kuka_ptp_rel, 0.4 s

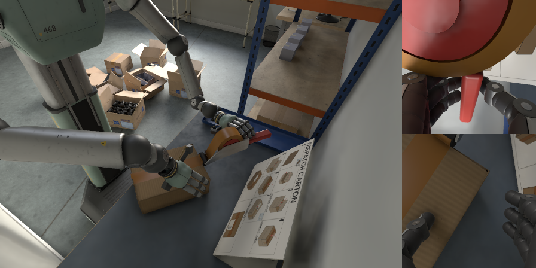R joints 64 24 -82 71 -54 -9 123, 623 -23 134, 17 42 -89, 98 2 20, 90, tips 0 -54 145, 23 53 147, 0 53 146, -23 53 147. L joints 26 37 -70 64 44 10 58, 697 267 157, 96 -26 3, 4 4 -100, 16, tips 0 19 145, 23 -15 146, 0 -15 146, -23 -15 145. Torso joints 876. Base. Camera 860 -330 776, -38 58 -72, 82 58 4

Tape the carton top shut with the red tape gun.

R: GRIP(87.9)
L: PTP_REL {A1 0.24, A2 -2.20, A3 0.54, A4 -5.19, A5 0.59, A6 2.93, A7 -0.33}
L: GRIP(1.1)
L: SET_index({index_x 0.0, index_y 1.1, index_z -0.5})
